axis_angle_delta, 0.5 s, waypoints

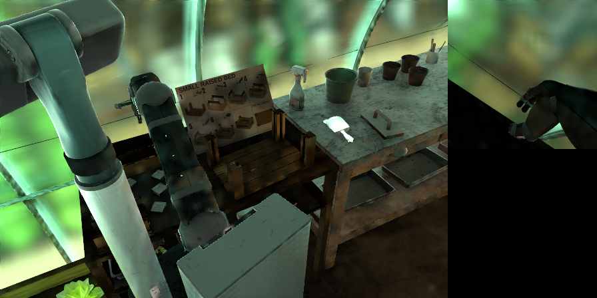R 794 -174 199, 17 4 -98, 92 -36 15, 35, tips 15 22 124, 24 72 125, 6 72 125. Base. Camera -378 215 908, 65 -44 -62, -62 -78 -10

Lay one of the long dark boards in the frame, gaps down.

position: 6.2 1.3 -8.7; rotation: 0.00 -0.29 0.96 2.1; gripper: 3.5; thumb: 0.0 0.0 0.0; index: 0.0 0.0 0.0; middle: 0.0 0.0 0.0
